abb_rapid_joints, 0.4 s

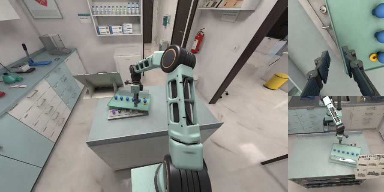R joints 13 47 33 84 -20 65 -49, 546 99 991, -17 6 -98, 94 -30 -18, 30. Torso joints 430. Base. Camera 2 122 1572, 72 -11 -68, -16 -99 0
MoveAbsJ [13.1,46.9,33.4,84.2,-20.4,64.9,-48.7], vmax, fine, tool0;
g_MoveTo 30.0;
Set_torso [429.7];
Set_base [0.0,0.0,0.0];

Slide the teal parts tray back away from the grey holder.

MoveAbsJ [12.7,48.1,32.9,84.0,-20.9,63.9,-48.6], vmax, fine, tool0;
g_MoveTo 22.0;
Set_base [0.3,0.1,0.0];
